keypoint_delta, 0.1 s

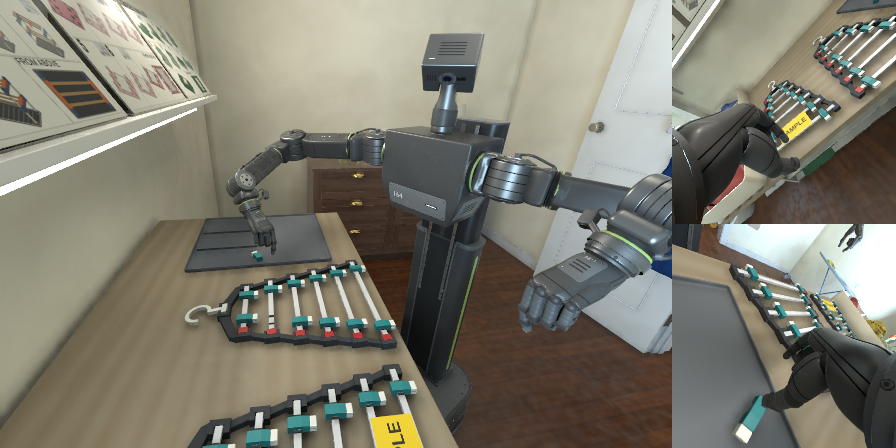R -195 462 808, 1 100 -2, 70 -2 -72, 38, tips 12 5 105, 12 73 105, 6 37 63, -8 33 55, -18 33 50. L 299 299 330, 0 100 0, 99 0 16, 14, tips 12 -21 105, 13 -58 105, 6 -36 62, -8 -34 55, -18 -33 50. Base. Camera 523, 2 42 91, 100 -4 0

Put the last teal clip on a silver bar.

R468509522505500504491502504t500500500i500499500m500500500r500500500l500500500 L500500500t500500500i500500500m500500500r500500500l501500500 B500500500
